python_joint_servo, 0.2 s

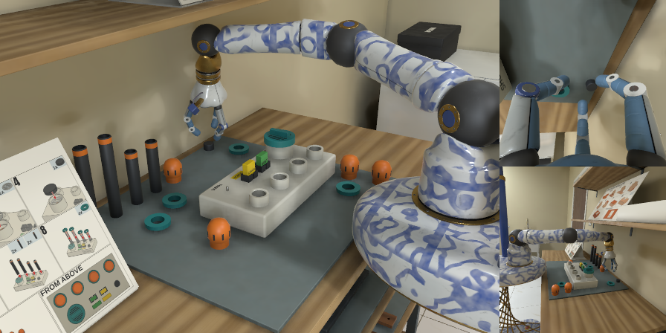R joints 34 80 80 57 -88 82 39, 708 -110 914, 15 -15 -98, 94 -27 19, 47, tips 0 -31 146, 27 15 146, -27 16 146. Torso joints 559. Base. Camera -78 880 1433, 50 -74 -45, -84 -55 -2
arm.servo_j([0.599, 1.403, 1.394, 0.995, -1.529, 1.428, 0.683])
arm.gripper.move(0.047)
arm.move_thumb(0.000, -0.031, 0.146)
arm.move_index(0.027, 0.015, 0.146)
arm.move_middle(-0.027, 0.016, 0.146)
torso.move(0.559)
base.move(0.000, 0.000, 0.000)

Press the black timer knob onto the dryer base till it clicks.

arm.servo_j([0.570, 1.463, 1.425, 0.793, -1.536, 1.365, 0.580])
